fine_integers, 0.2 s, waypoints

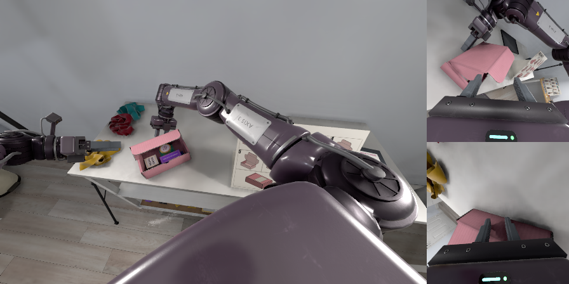R 636 -53 42, -21 52 -83, -5 -85 -52, 30. L 534 89 217, -10 -87 -49, -62 -33 71, 70. Base. Head -33 53. Camera 120 -38 612, 51 -33 -80, -54 -84 0
63625,-5277,4163,-25714,-154,2884,3021,53353,8866,21739,19587,-7498,3055,7023,0,0,0,-5710,9182

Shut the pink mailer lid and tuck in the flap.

63624,-5295,4168,-25708,-155,2882,3021,53724,6535,22376,20328,-11385,3009,7022,6,5,2,-5689,9184
